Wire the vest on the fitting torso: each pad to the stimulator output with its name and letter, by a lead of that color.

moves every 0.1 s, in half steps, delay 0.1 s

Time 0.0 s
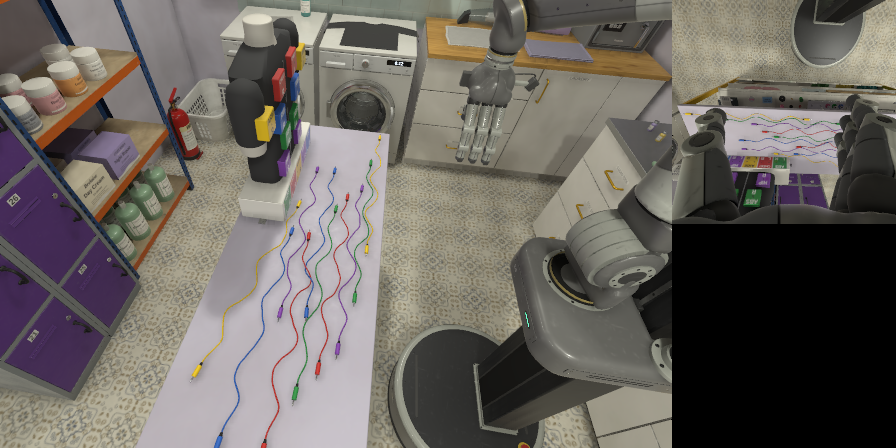C550 R590625435500600500486500401152t500408676i530590678m500590678r470590678e637527353

hold
Ri500503499r500503499
Ri500513494r500513494
Ri500521490r500521490
Ri500528482r500528482
Ri500521485r500521485
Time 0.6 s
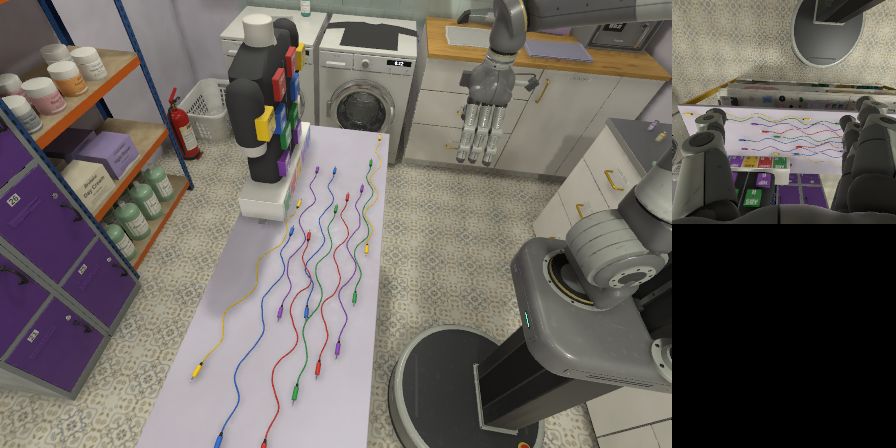C550 R590625435500600500486500401152t500408676i530601674m500590678r470601674e637527353

Ri500512490r500512490
hold
Ri500508494r500508494
Ri500507494r500507494
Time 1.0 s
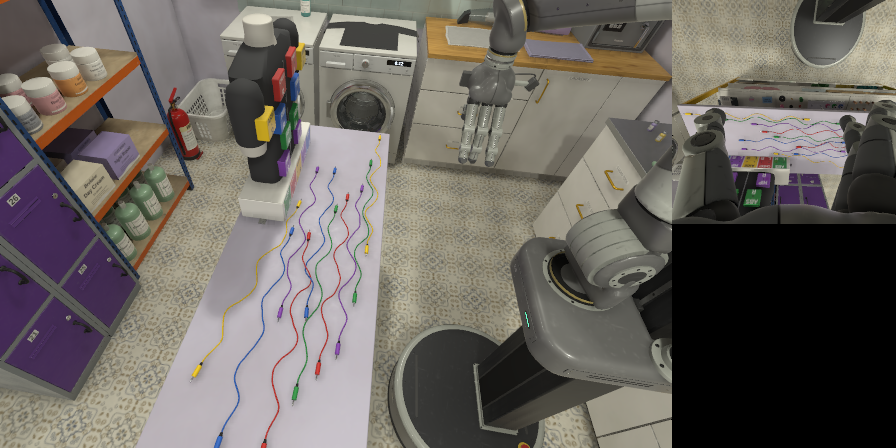C550 R590625435500600500486500401152t500407676i530618663m500590678r470618663e637527353

Ri500505496r500505496 B500500497
Ri500503497r500503497 B500500489
B500500477
B500500466
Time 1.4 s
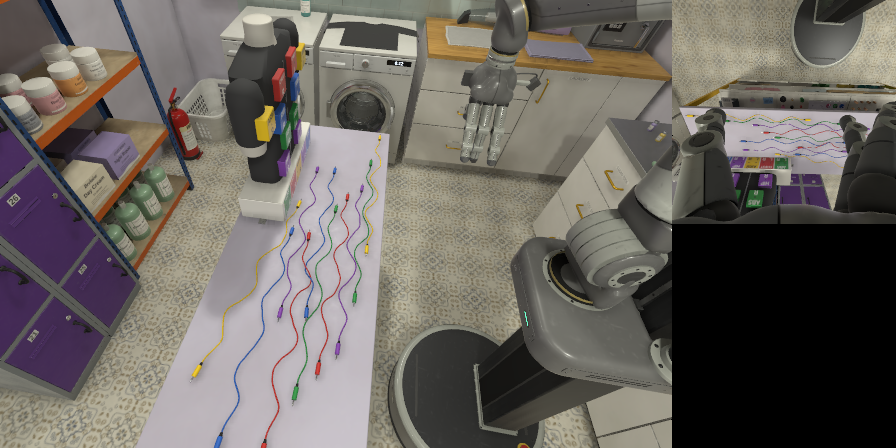C550 R592625436500600500484500401152t500407676i530623659m500590678r470623659e637527353

R502500502i500504496r500504496 B500500456
B500500447
B500500439
B500500432
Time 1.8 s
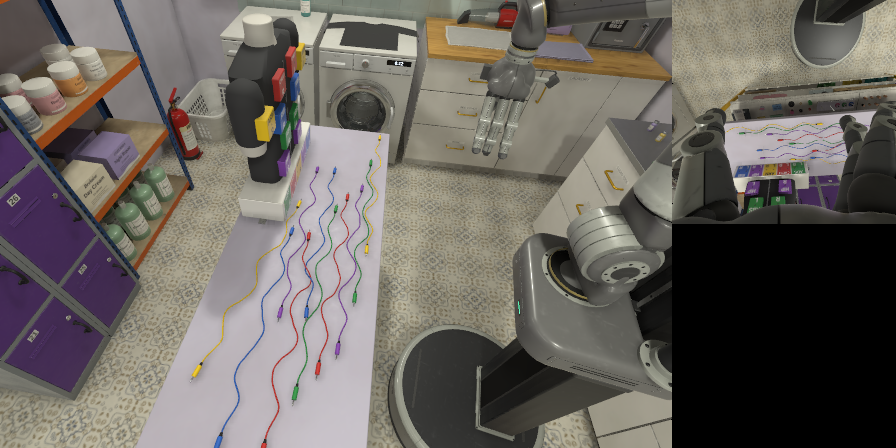C550 R604625442500600500472500404152t500407676i530622660m500590678r470622660e638527355

Ri500504496r500504496 B500500428
B500500424
R502500500 B500500423
Ri500503497r500503497 B500500423
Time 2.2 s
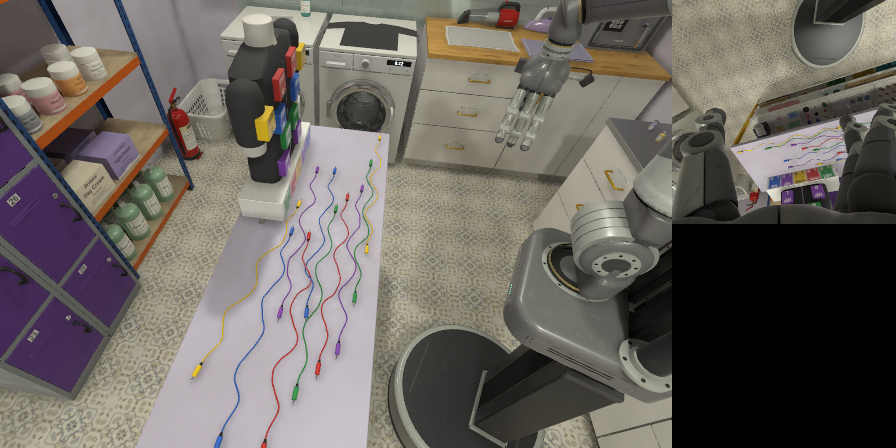C550 R627625450500600500452500412152t500407676i530622659m500590678r470622659e641527357

B500500425
B500500428
Ri500503497r500503497 B500500433
B500500440
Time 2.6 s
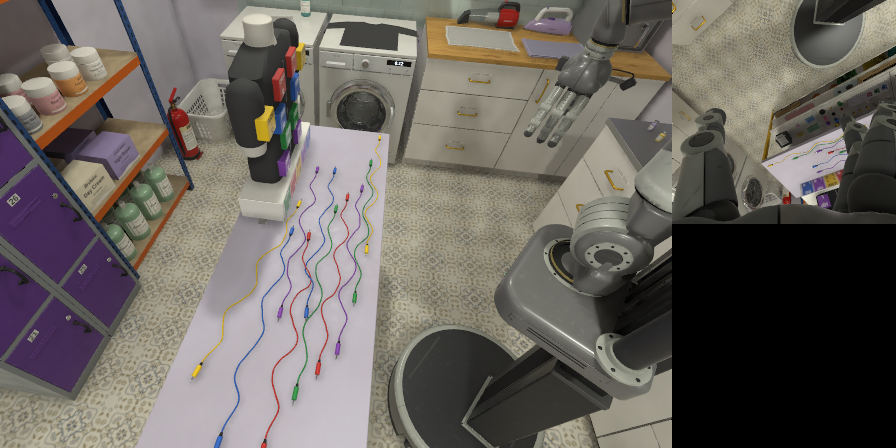C550 R655625452500600500431500428152t500407676i530621660m500590678r470621660e645527358

R498500500 B500500447
B500500456
Ri500503497r500503497 B500500467
B500500478
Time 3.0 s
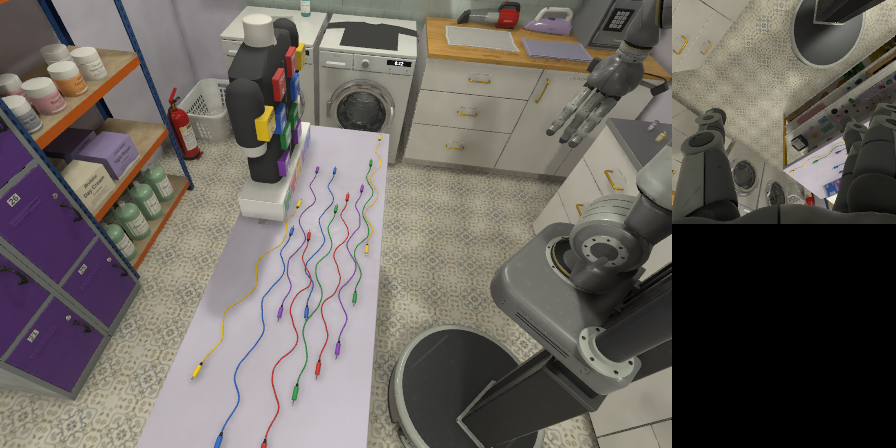C550 R670626450500600500422500438152t500407676i530621661m500590678r470621661e647527358

R498500500 B500500489
Ri500503497r500503497 B505500497
B517500500
R496500503i500503497r500503497 B532500500
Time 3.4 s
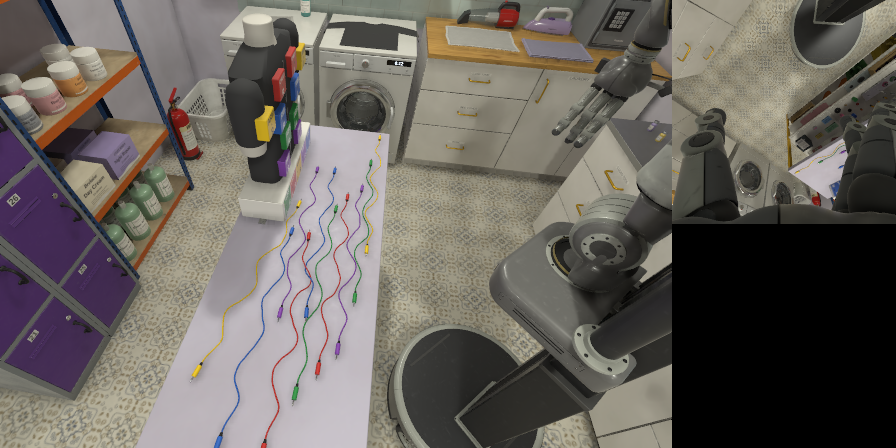C550 R674625449500600500419500441152t500407676i530619662m500590678r470619662e648527359

Ri500506495r500506495 B545500500
B552500500
B554500500
B550500500
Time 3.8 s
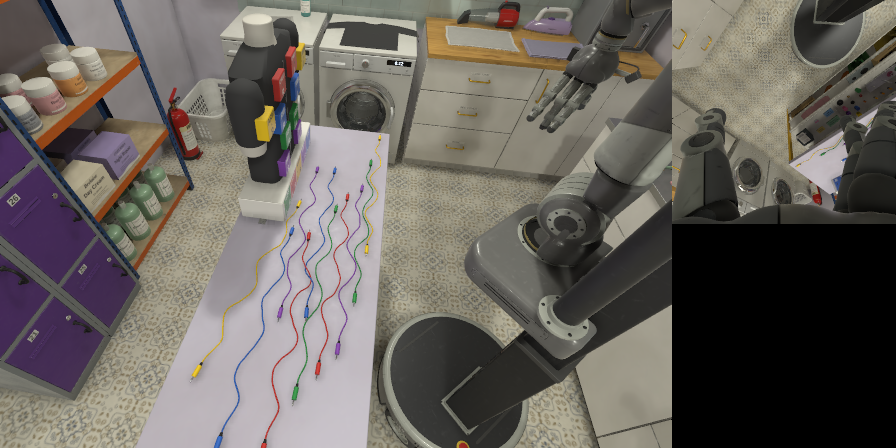C550 R662625466500600500419500441152t500407676i530623659m500590678r470623659e637527373

B540500500
B526500500
B511500500
hold
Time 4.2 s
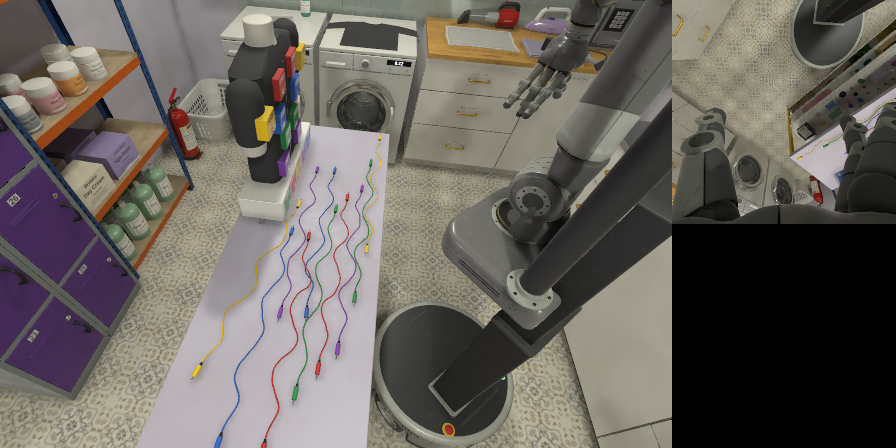C550 R652626479500600499419500441152t500407676i530624657m500590678r470624657e627527388

hold
hold
hold
hold
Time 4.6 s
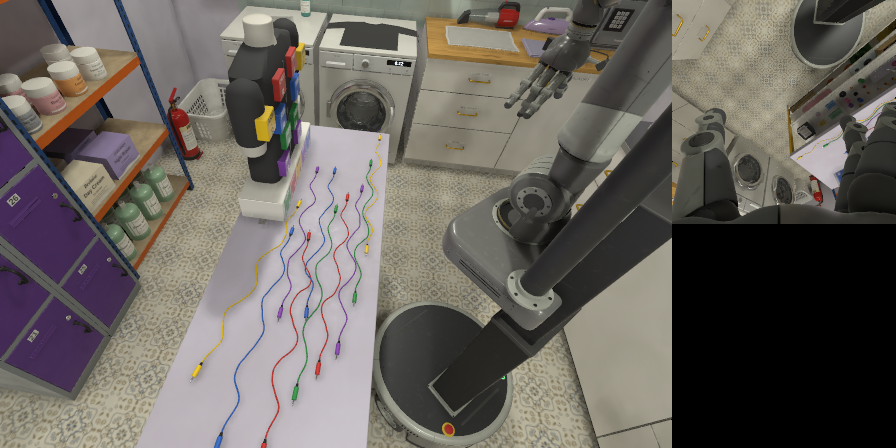C550 R653625478500600500419500441152t500407676i530624657m500590678r470624657e627527388

hold
R447514511495484495500t500504500m500496500
R392528522491472494500t500512500m500488500
R368534523501488504500
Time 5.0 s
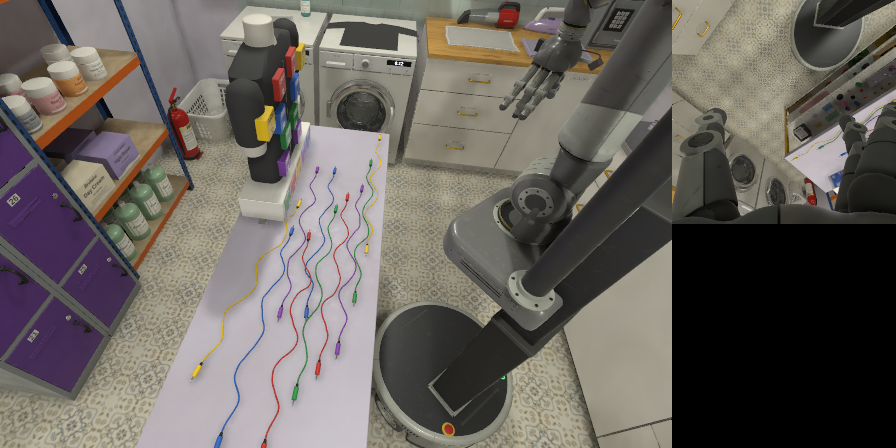C550 R646627480502600498424500435152t500409676i530624657m500588679r470624657e625527389

R373534516514514520500t500510499m500490499
R385532506524540536500t500508499m500490499
R382534504526560546500t500507500m500489500
R376536503520568547500t500507500m500488500
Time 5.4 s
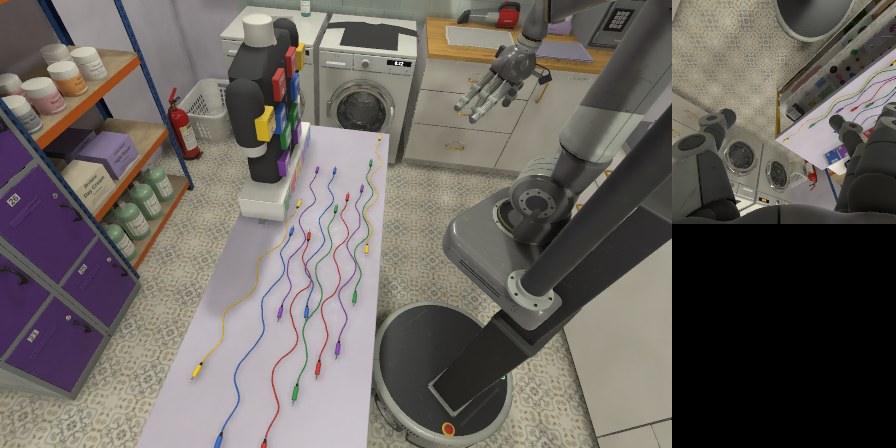C550 R618635483486599509415493449127t500422676i530624657m500573678r470624657e626527388

R377536499511570545500t500507500m500488500
R376538495505568542500t500507500m500488500
R378538491502566538500t500507500m500488500
R377540487499564535500t500508499m500488500
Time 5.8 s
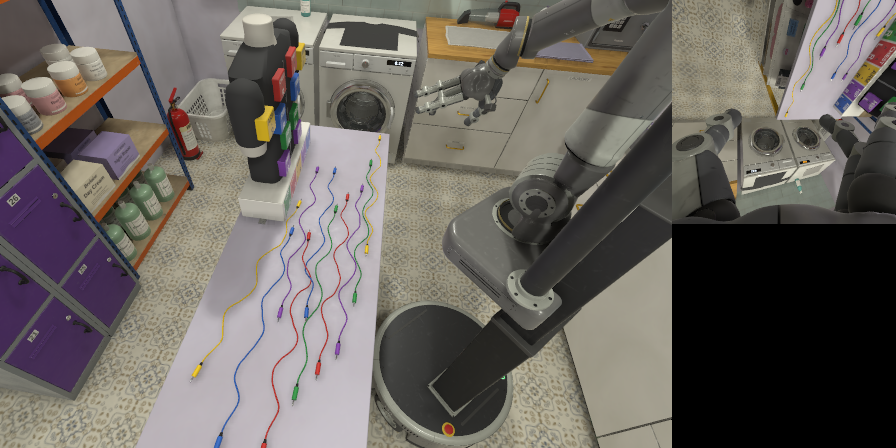C550 R590644484467590528406467496106t500430676i530624657m500559678r470624657e630527383

R377540481498562531500t500509500m500488498
R379540476496558529500t500509500m500488493
R382540473497554527500t500510500m500488488
R403534473498544521500t500510500m500487484
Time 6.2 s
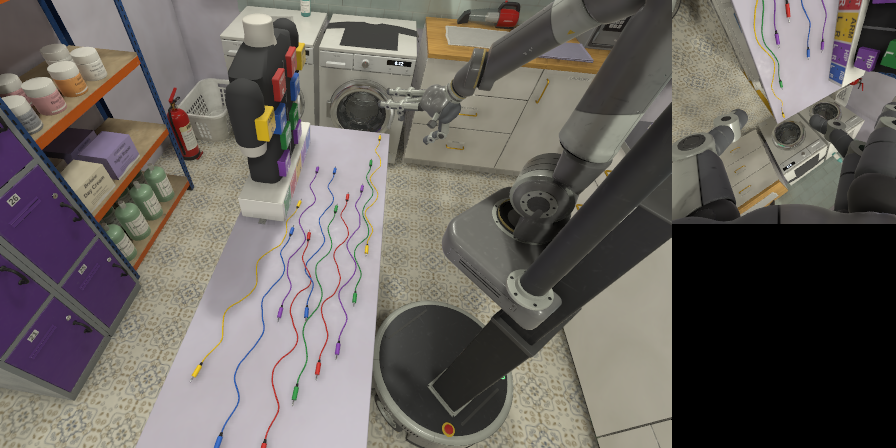C550 R563653480465584542423449538081t500439676i530624657m500544674r470624657e622527387

R425524475499534516500t500510500m500489489
R436518477499528516500t500509498m500490493
R429520474500530518500t500511492m500491498
R411530465501536522500t500512487m500487499
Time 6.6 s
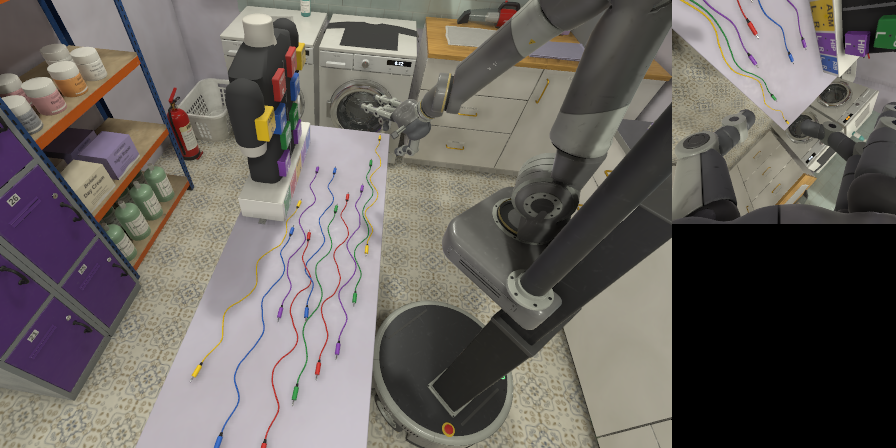C550 R546660475467580550443441557057t500449675i530624657m500530660r470624657e610527393

R397540456499544527500t500513484m500488500e400520511
R391544449498548531500t500512488m500495500e384528502
R390548443499552535500t500509493m500496500
R393552438498554537500t500507498
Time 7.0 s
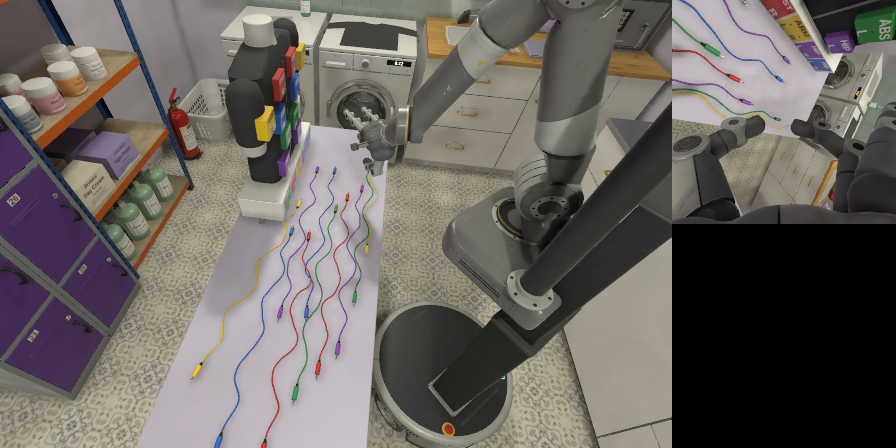C550 R524669466470574560479433571030t500466659i530624657m500519660r470624657e590531395

R396552434496556540500t500505500
R399552429495560544500t500505501
R405554426493564546500t500508500
R408556423491568547500
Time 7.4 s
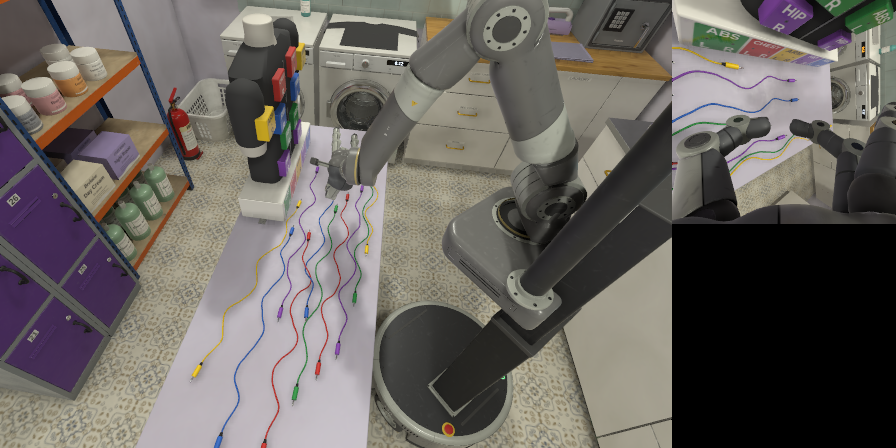C550 R501680451477568570533438571022t500472658i530624657m500517660r470624657e563544389

R410558421489572547500t500506500
R416558419489576545500t500505500e419586474
R424560420489580543500t500499500m500499500e427590484
R436560429487580537500t500501498i500499501m500496498r500499501
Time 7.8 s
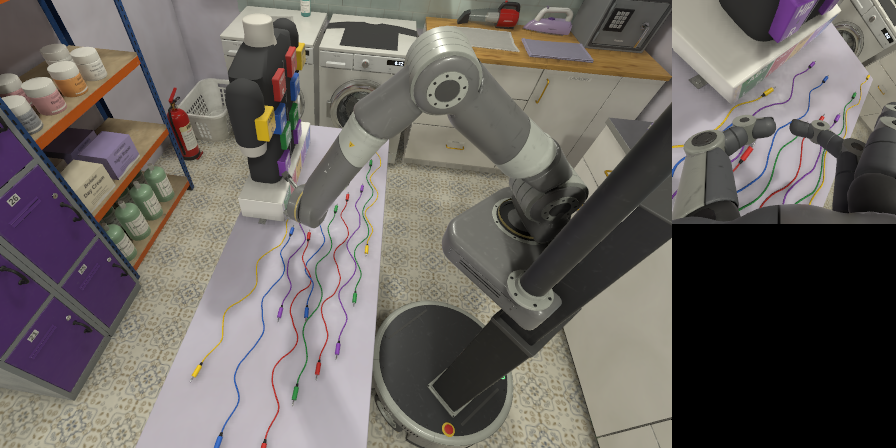C550 R482693433495568573584463540015t500478658i530624657m500517660r470624657e543562380

R443558430488578531500t500502500i500500499m500500499r500500499e442596496
R453558440486566523500t500503499i500499500m500497499r500499500e450590525
R467562460487548515500t500505499i500496503m500495498r500496503e461580547
R481548479489526508500t500501500i500505496m500502501r500505496e476554542
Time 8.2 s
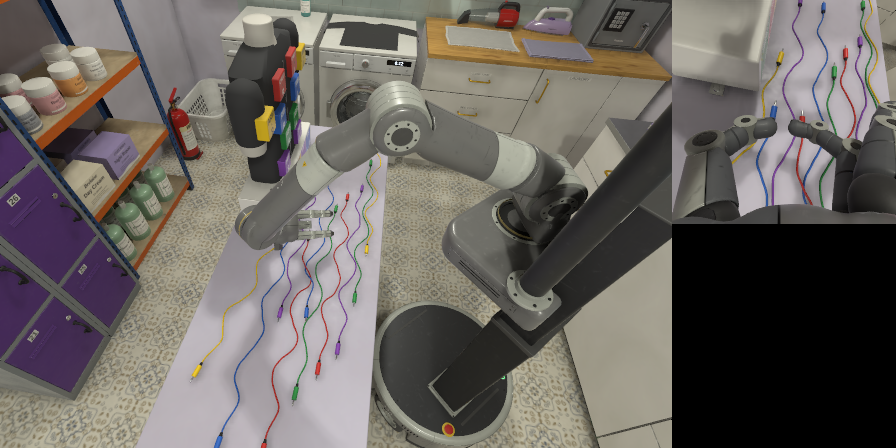C550 R471706419519575563598484491012t500480658i530620661m500515659r470620661e530583380

R492522493i500505496r500505496
R498502498496500501500i500509492r500505496
R500496502498500500500i500504496m500502501r500504496
hold
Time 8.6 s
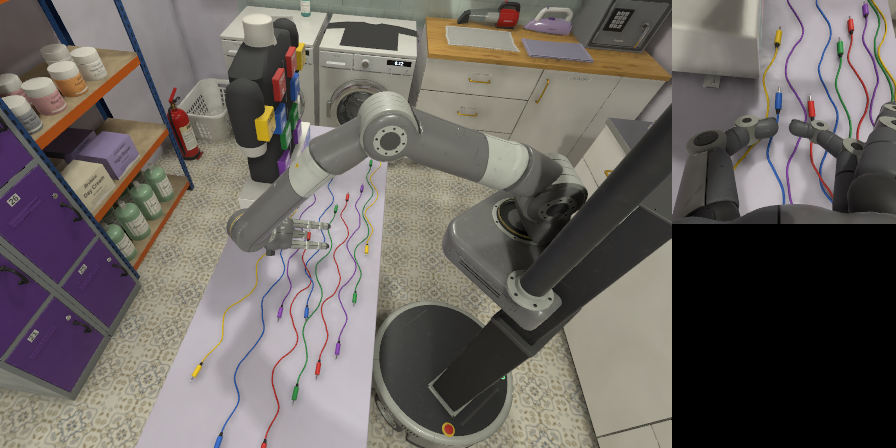C550 R470711417522578559597485483013t500481658i530624658m500517660r470623659e527590386

R500500500
R503512514r500504496e497508515
R507532543r500503497e495520546
R509542551e494528560
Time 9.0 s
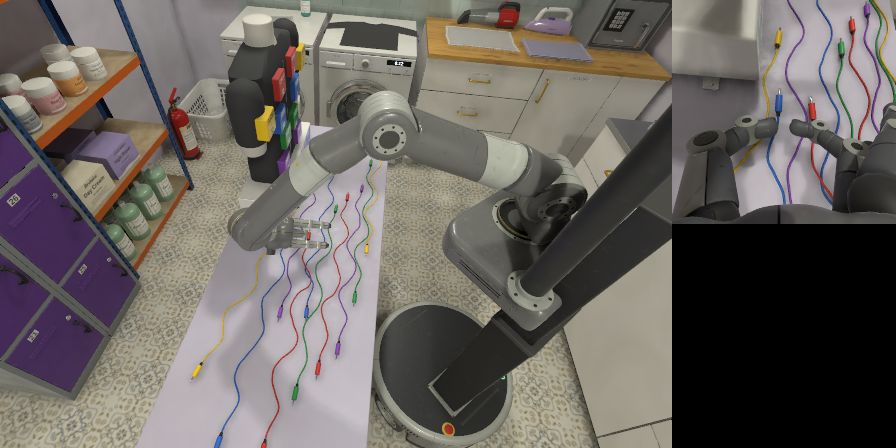C550 R470713419522578559597485483013t500481658i530625657m500517660r470621660e527591387

R505536532e494526542
R502522510r500503497e495518517
R500510500
Rr500503497
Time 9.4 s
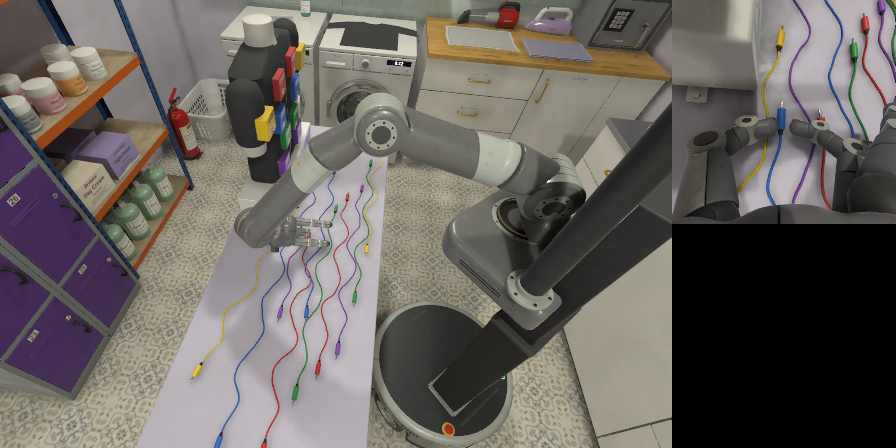C550 R471720425522578559597485483013t500480658i530625657m500517660r470619662e525596396

Rr500503497
Rt500500501r500503497
Rr500503497
R502504500
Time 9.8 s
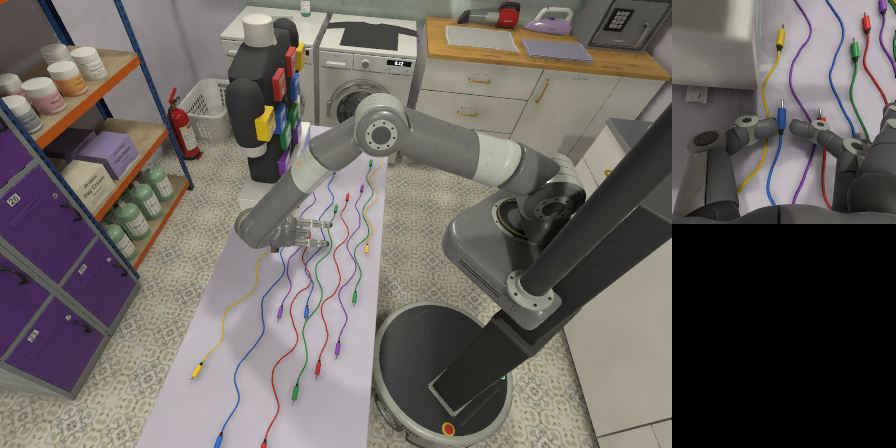C550 R471720425522578559598485483013t500481657i530625657m500517660r470617664e525596396

R502506500
R502508500
R502510500
R500500500r500507494
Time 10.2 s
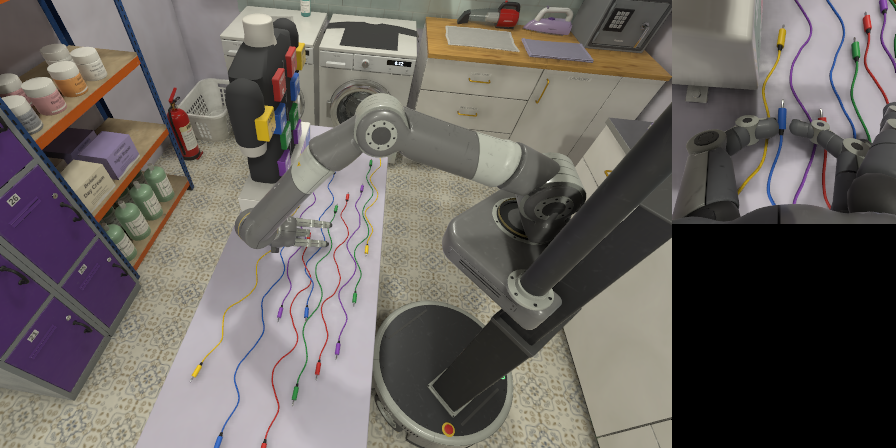C550 R471720425521578559598486484012t500481657i530625657m500517660r470616664e525596396

R502498500r500508493
Rt500499502r500507494
Rr500504497
Rr500504497
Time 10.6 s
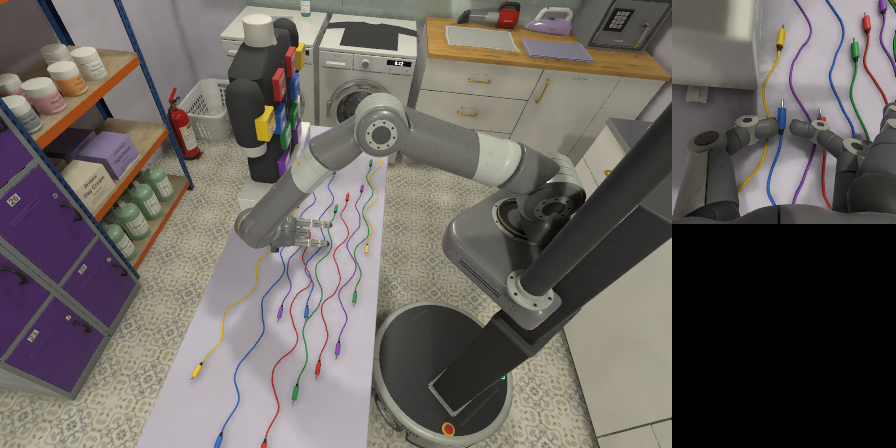C550 R471720425522578559598485484013t500481658i530625657m500517660r470620662e525596396

Rr500505496
Rt500505500m500495500
R502502502
Rm500495500
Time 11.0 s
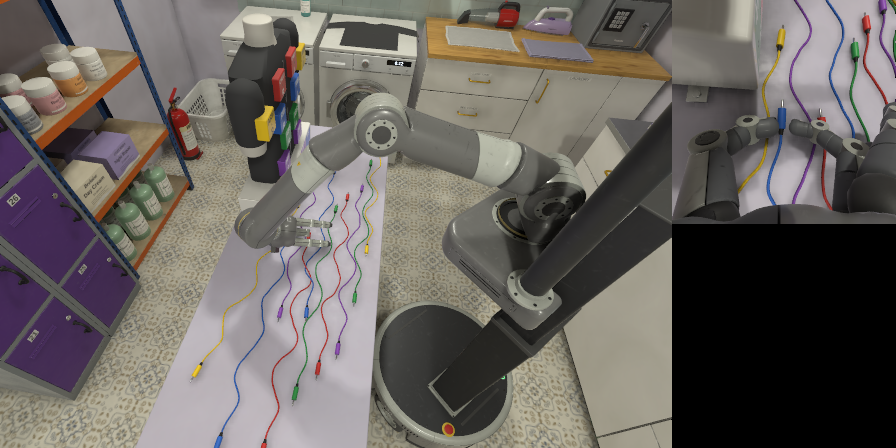C550 R471720425522578559598485484009t500482658i530625657m500515660r470624658e525596396

Rt500504500m500495500
Rt500500499m500498499
Rt500507496i500496504m500487493r500497502
Rt500514491i500493506m500477485r500494505
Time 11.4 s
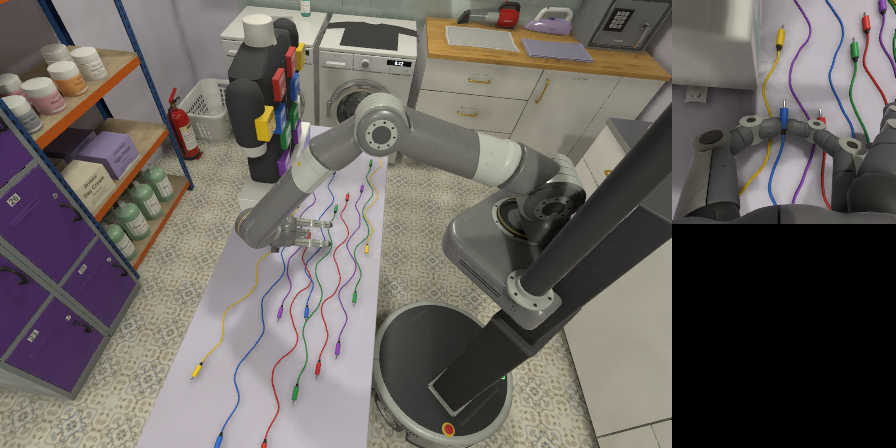C550 R471720425522578559598485483004t500485658i530625657m500513661r470624657e525596396

Rt500518488i500493506m500472479r500493506
Ri500492506m500472480r500492506
Ri500492506r500492506
R502498502i500492506m500471480r500492506
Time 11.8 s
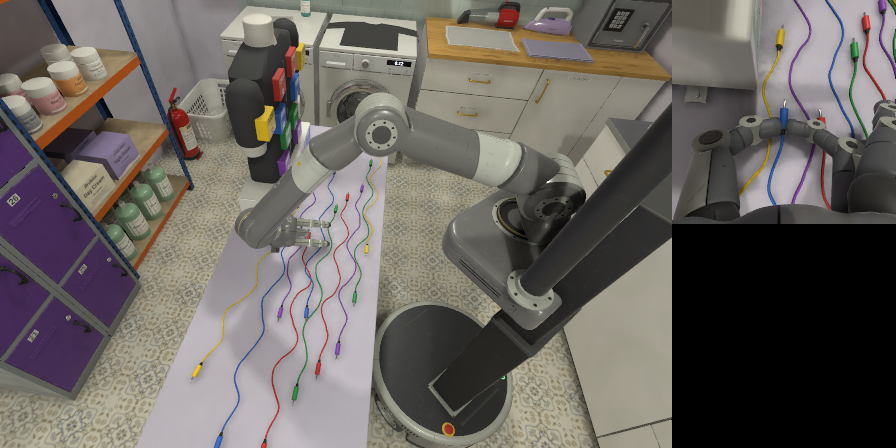C550 R471720425522578559598485484004t500485659i530616664m500512660r470616664e525596396

R507486503502498498500i500492505r500492505
R520472508504492497500t500519487i500492505r500492505
R541460520505478495500i500492505r500492505
R561456540508462490500i500492505r500492505
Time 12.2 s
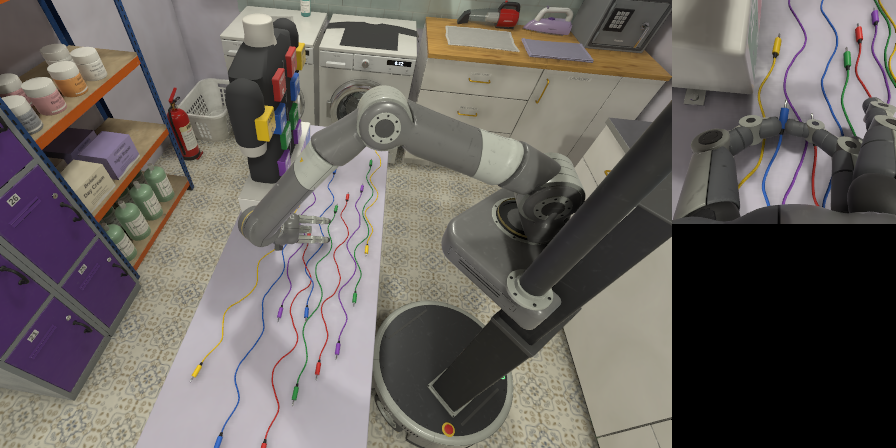C550 R473717426521577560598484486003t500484660i530608670m500511660r470608670e527592396

R571460567508452488500t500520485i500492504r500492505
R567468586506448489500
R560476602502450491500
R551482608499454494500t500521484i500496501m500474482r500499500e555444566
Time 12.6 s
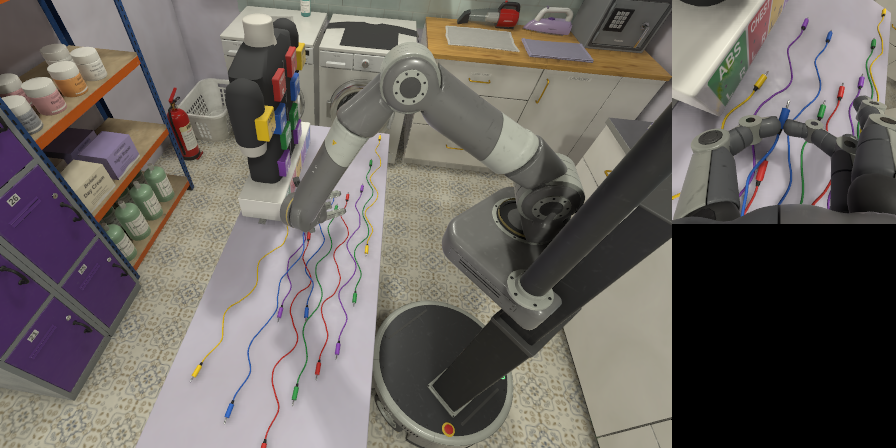C550 R488708442501573569594476523002t500484661i530598675m500509659r470599675e536574401

R540486612495460497500
R532490616496462499500
R524492617496464501500r500499500
R519494619494464501500r500498501
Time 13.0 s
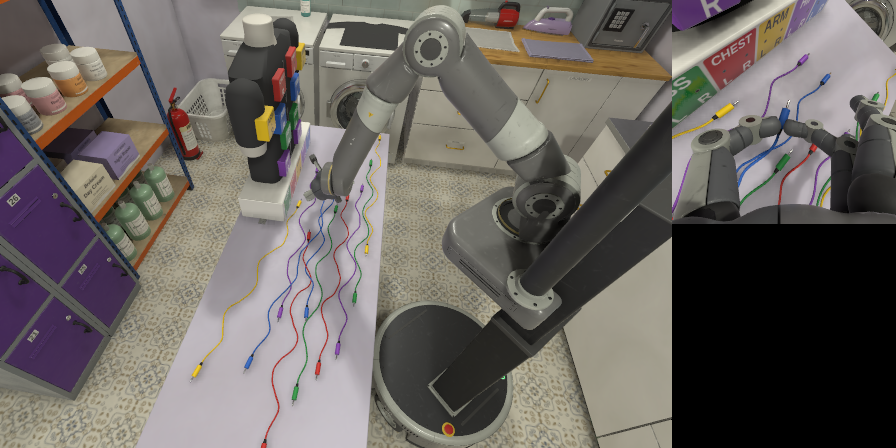C550 R496705467482575564582475552002t500484661i530594676m500509659r470598675e548564415

R515494620496464503500
R509496623498466502500m500475483r500498501e567506598
R503498622500464502500e572518601
R501500624502462502500
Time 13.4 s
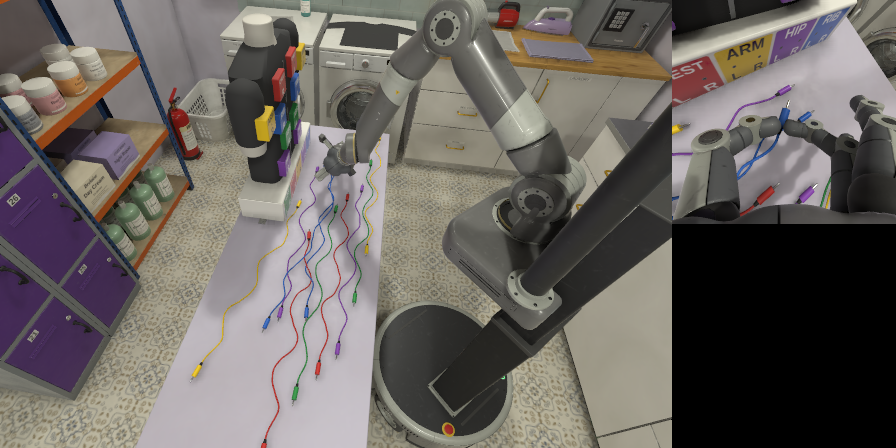C550 R499705493466576556566477572002t500484661i530594676m500509659r470596676e561563434

R499502623506460501500
R493502624510460498500
R489504625514460497500
R486508619515458495500
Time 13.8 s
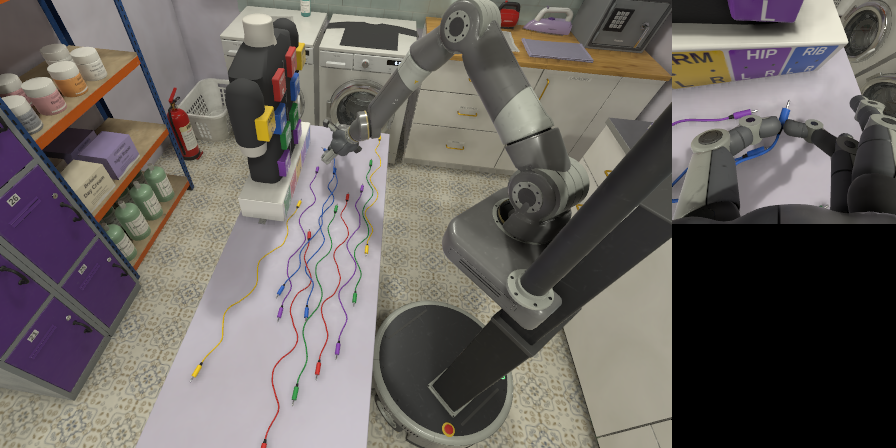C550 R498706519453575547541471587002t500484661i530594676m500509659r470595676e575571453

R482510610519456492500
R476512593519460492500
R472512561514476497500
R474510532507490503500
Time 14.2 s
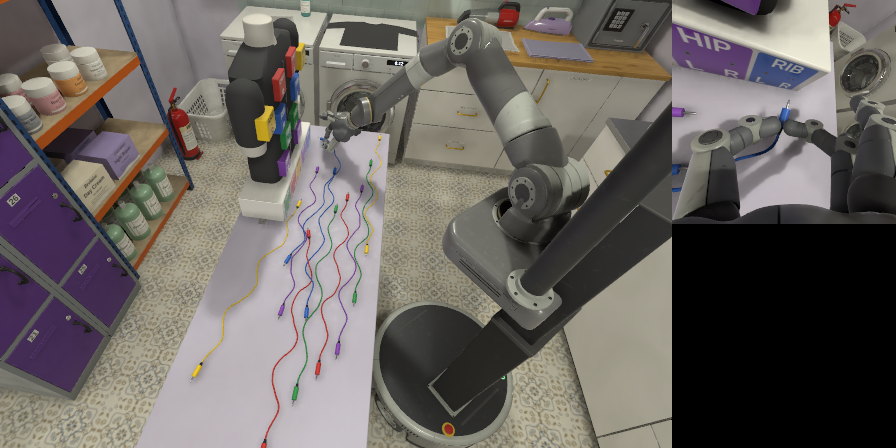C550 R495709540445573540511459590002t500484661i530594676m500509659r470595676e587586468

R482504512
R493500506
hold
hold
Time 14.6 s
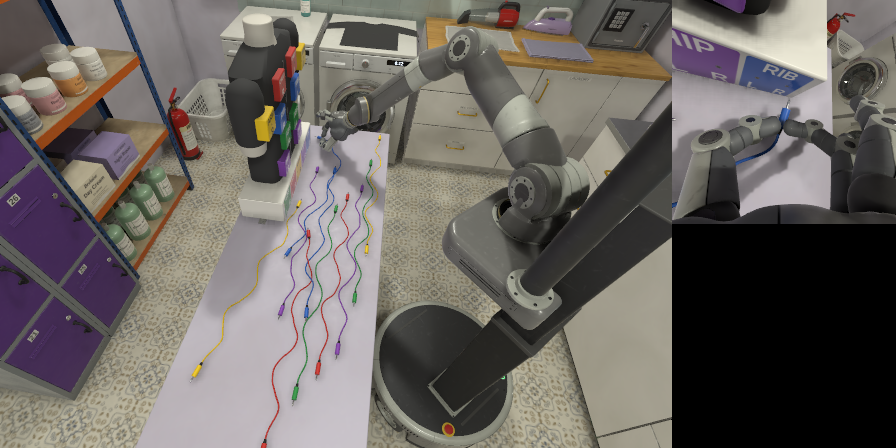C550 R492710542443572540510457590002t500484661i530594676m500509659r470595676e588592471

hold
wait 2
R498500500
hold
hold
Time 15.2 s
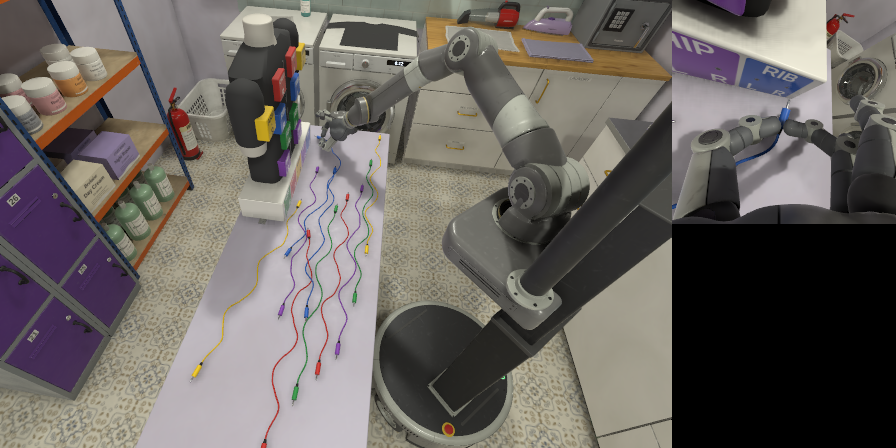C550 R491710542443572540510457590002t500484661i530594676m500509659r470595676e588592471

R488496502498484490500
R479494506496470480500t500522483m500474483r500499500
R484496510498474482500
R489496504498484490500
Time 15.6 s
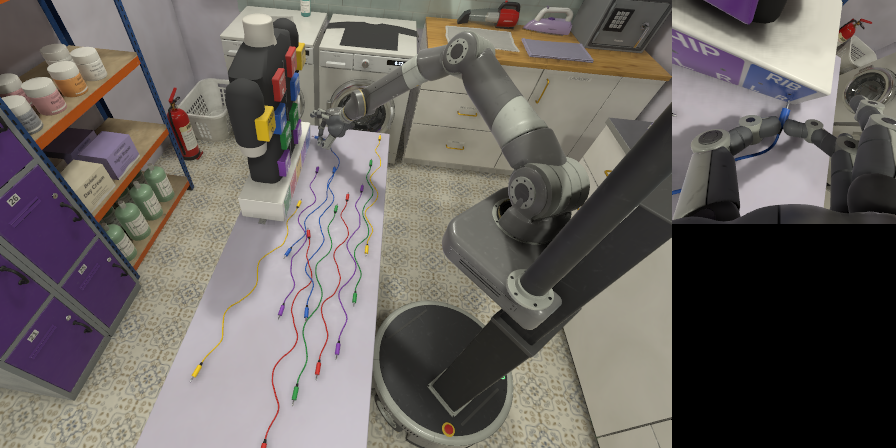C550 R489709543445577531494459591002t500484661i530594676m500509659r470594677e587594471

R490496502499492496500
R493498504500498498500
R492500502
R494500499
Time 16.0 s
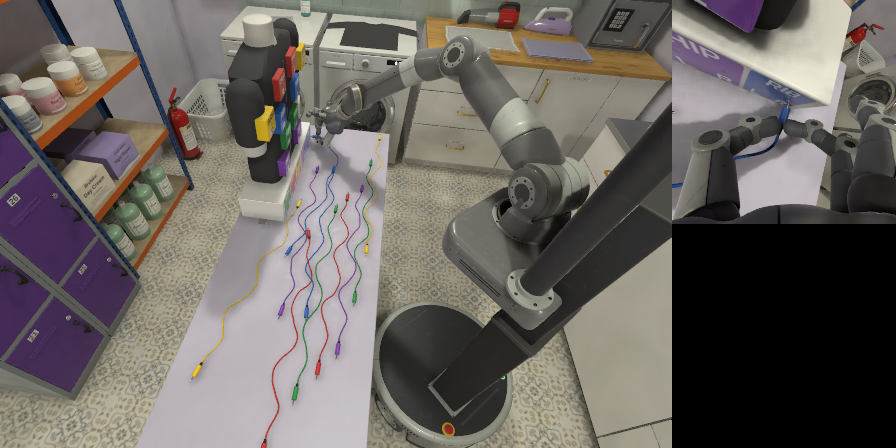C550 R487709544446579528488460591002t500484661i530594676m500509659r470594676e586597472

hold
hold
R494500501
Rt500523482
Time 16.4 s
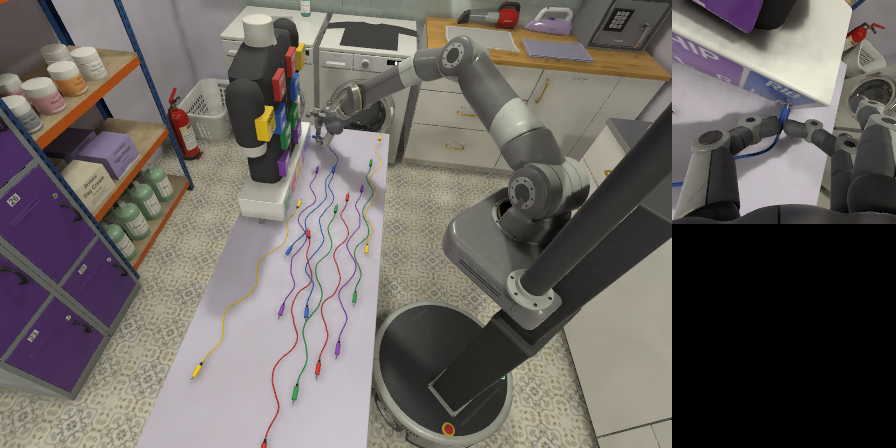C550 R487709544446579528488460591002t500484661i530594676m500509659r470594676e585597472

hold
hold
R496498499
R500498498
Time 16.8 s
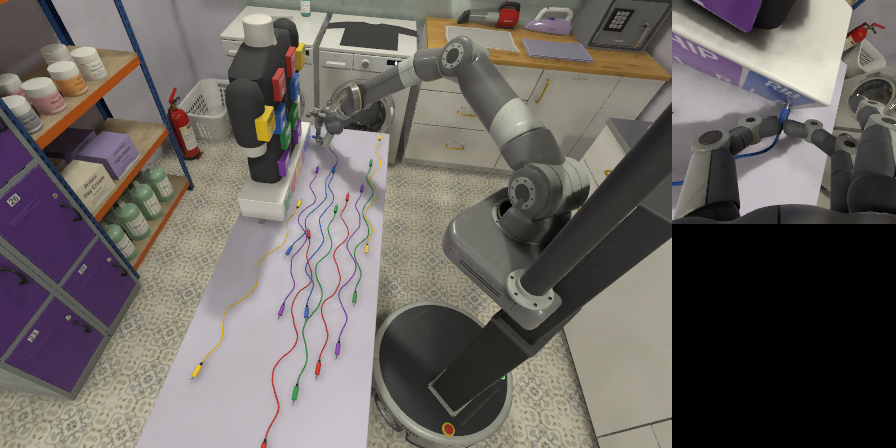C550 R487709544446580528488460591002t500484661i530594676m500509659r470594676e585597472

R504498497
R510500498
R514500499
hold
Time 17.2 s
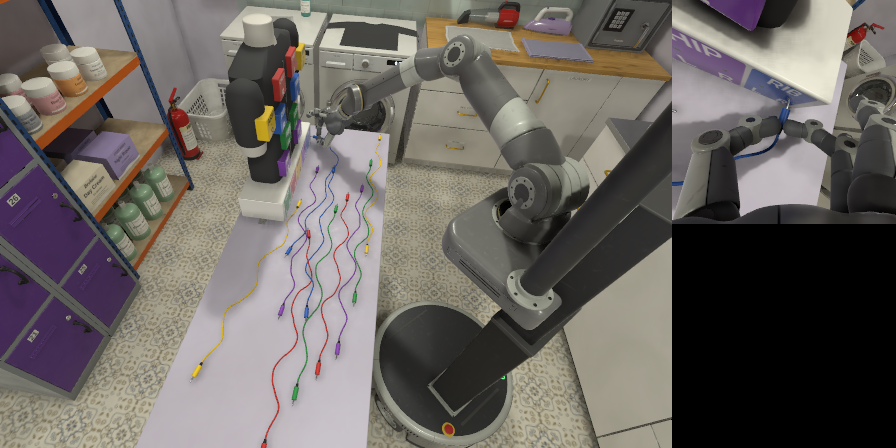C550 R488709543446579528488460591002t500484661i530594676m500509659r470594676e586596472

hold
Rt500523481m500475484
hold
hold
hold
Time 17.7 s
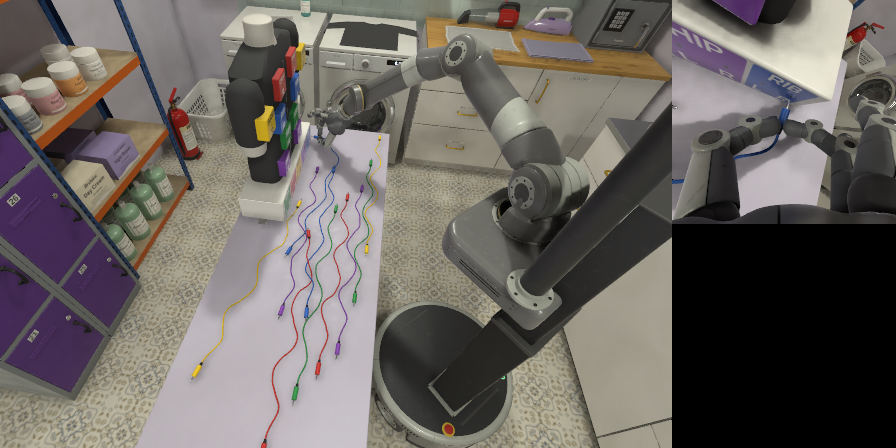C550 R489709543446579528488460591002t500484661i530594676m500509659r470594676e587596472

R502500500
R504498501
R502498502
hold
hold
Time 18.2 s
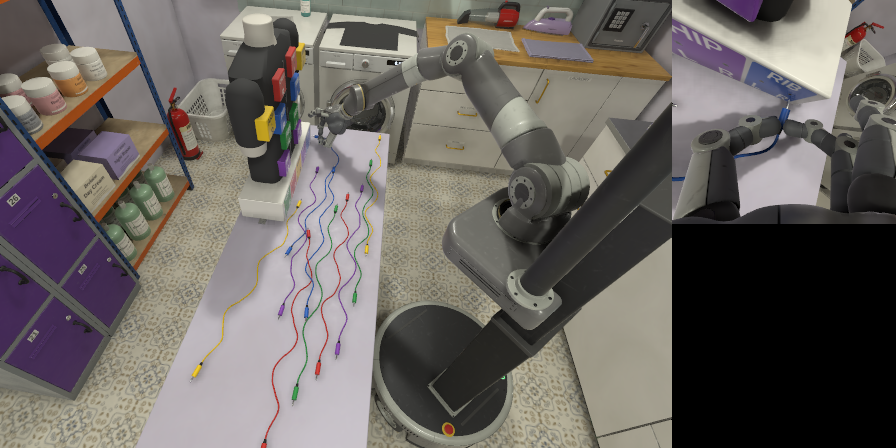C550 R489709544446579528488460591002t500484661i530594676m500509659r470594676e587596472

R494504501500500492500m500475485
R490506502501502485500
R488502500501502487500
R492500500500502492500
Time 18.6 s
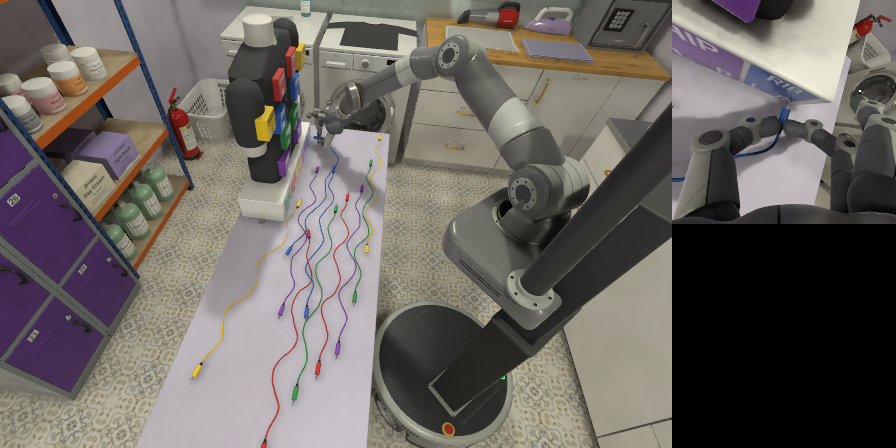C550 R488710544451582529486460591002t500484661i530594676m500509659r470594676e582596470

R496500501
R492502502
R492502500
R494500501
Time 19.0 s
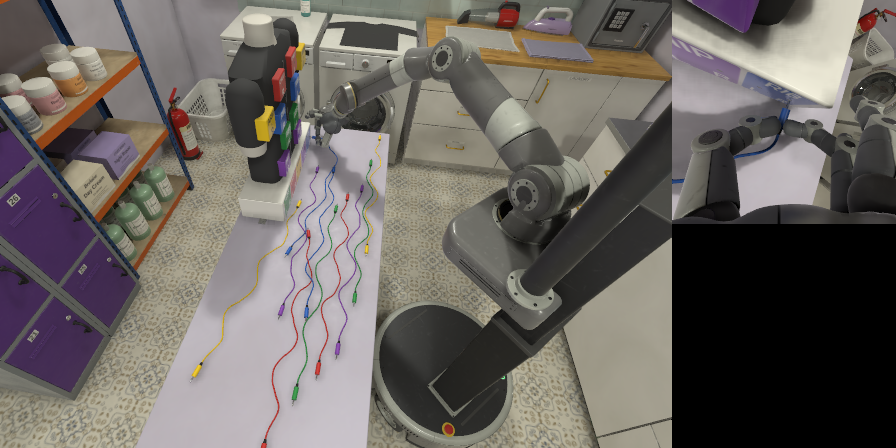C550 R486710544453584529486461591001t500484661i530594676m500508658r470594676e578596468

Rt500520486m500477484
R498500500t500519487
hold
hold
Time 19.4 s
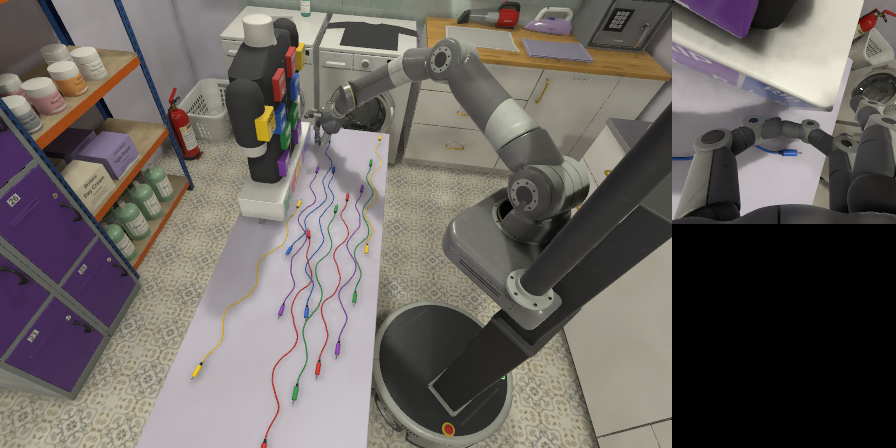C550 R485710544453584529486461591000t500488658i530594676m500505656r470594676e577596468

hold
Ri500501500m500478485r500501499
Rt500510492i500510496m500488492r500511495
Rt500497498i500519490m500505501r500520489
Rt500490499i500522486m500515503r500520489
Ri500518488m500516504r500518488
Ri500514489m500512504r500514489
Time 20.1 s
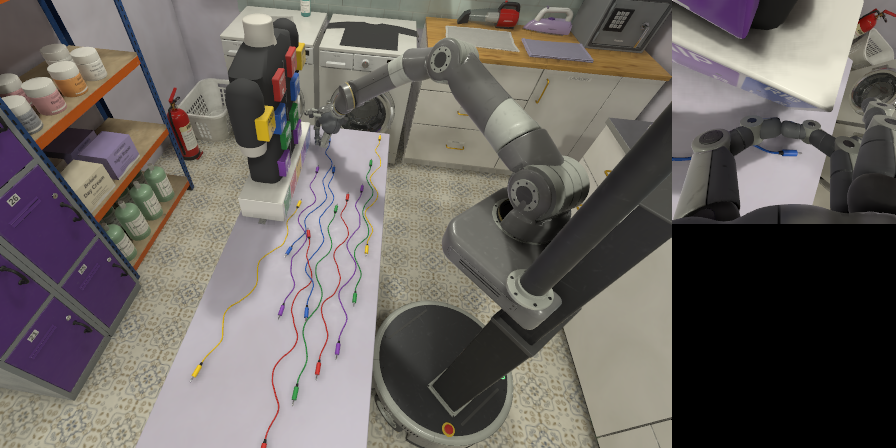C550 R485710544453584529486461591000t500485657i530610668m500508656r470611668e577596468

hold
hold
R502496500500502500500t500500501i500505496r500504496
R511488496500506502500i500505496m500499500
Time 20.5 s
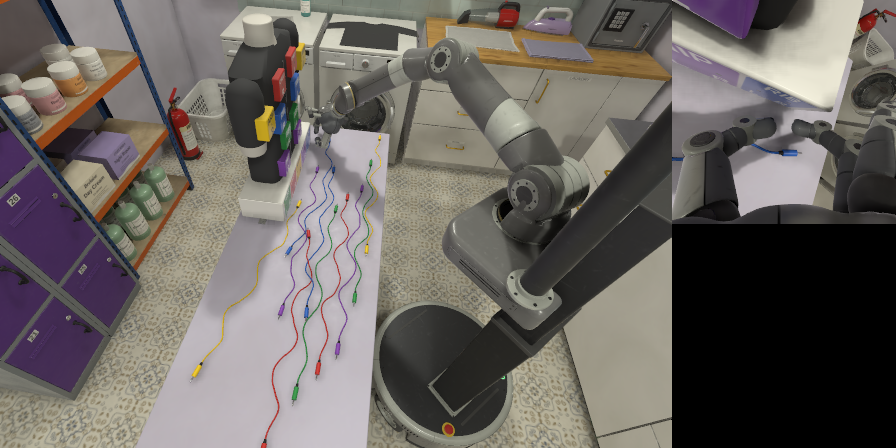C550 R485710544453584529486461591018t500478657i530621660m500520660r470622660e577596468

R521478492499516504500
R527478490497530507500t500501500i500501499r500504496
R525482491496540511500
R523488491496544511500
